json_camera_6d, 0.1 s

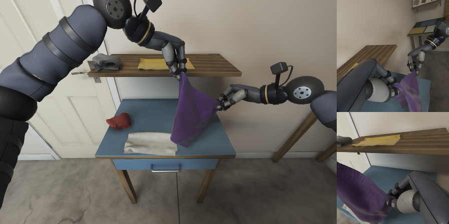R 185 -25 483, -73 56 39, -12 -67 73, 0, tips 14 40 125, 21 52 126, 4 50 125, -12 47 121, -28 49 109. L 38 -116 397, 35 80 49, -70 57 -43, 0, tips 14 -38 125, 21 -51 126, 4 -48 126, -13 -47 122, -27 -49 109. Base. Head 0 38. Camera 1330, 0 -79 -62
{"right": {"position": [0.185, -0.025, 0.483], "rotation": [-0.668, -0.489, -0.561, -0.123, -0.671, 0.731], "gripper": 0.000, "thumb": [0.014, 0.040, 0.125], "index": [0.021, 0.052, 0.126], "middle": [0.004, 0.050, 0.125], "ring": [-0.012, 0.047, 0.121], "little": [-0.028, 0.049, 0.109]}, "left": {"position": [0.038, -0.116, 0.397], "rotation": [0.626, 0.189, -0.757, -0.697, 0.571, -0.433], "gripper": 0.000, "thumb": [0.014, -0.038, 0.125], "index": [0.021, -0.051, 0.126], "middle": [0.004, -0.048, 0.126], "ring": [-0.013, -0.047, 0.122], "little": [-0.027, -0.049, 0.109]}, "base": [0.000, 0.000, 0.000], "head": [-0.002, 0.664]}

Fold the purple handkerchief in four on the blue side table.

{"right": {"position": [0.203, -0.027, 0.475], "rotation": [-0.756, -0.413, -0.508, -0.107, -0.687, 0.719], "gripper": 0.000, "thumb": [0.017, 0.054, 0.120], "index": [0.020, 0.041, 0.123], "middle": [0.004, 0.047, 0.124], "ring": [-0.012, 0.047, 0.121], "little": [-0.028, 0.049, 0.109]}, "left": {"position": [0.042, -0.102, 0.403], "rotation": [0.688, 0.127, -0.714, -0.616, 0.623, -0.482], "gripper": 0.000, "thumb": [0.016, -0.054, 0.120], "index": [0.020, -0.041, 0.122], "middle": [0.004, -0.044, 0.124], "ring": [-0.013, -0.047, 0.122], "little": [-0.027, -0.050, 0.109]}, "base": [0.000, 0.000, 0.000], "head": [0.000, 0.663]}
